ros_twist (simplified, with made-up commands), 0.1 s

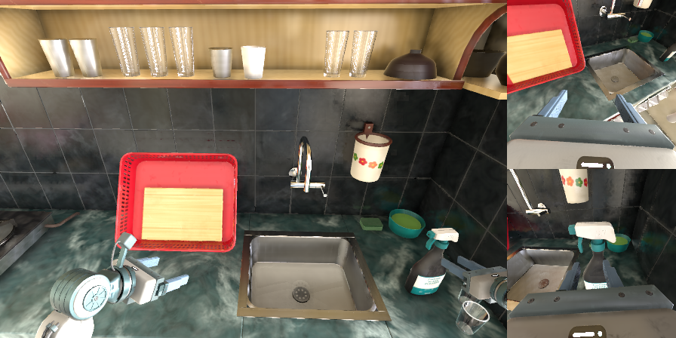R 677 -552 370, 93 18 -33, 20 -98 0, 42. L 572 224 435, 71 -40 -57, -50 -87 -1, 92. Head 2 29. Camera 144 0 960, 87 3 -49, 3 -100 0

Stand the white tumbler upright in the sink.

right_twist: {linear: {x: -0.033, y: 0.135, z: 0.197}, angular: {x: -0.01, y: -0.12, z: 0.20}}
right_gripper: {position: 0.082}
left_twist: {linear: {x: 0.000, y: 0.000, z: 0.000}, angular: {x: 0.00, y: 0.00, z: 0.00}}
left_gripper: {position: 0.092}
head: {pan: 0.00, tilt: 0.00}
